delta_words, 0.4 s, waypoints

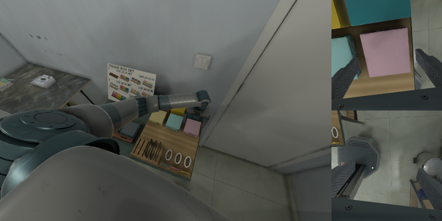R 434 287 11, 0 100 0, 86 0 -52, 128. L 189 755 435, 0 100 0, 94 0 -34, 118. Base. Camera 837, 0 81 59, 100 0 0

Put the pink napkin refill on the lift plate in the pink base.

R right 0 L down 43 near 1 tipaway 0 B500500500
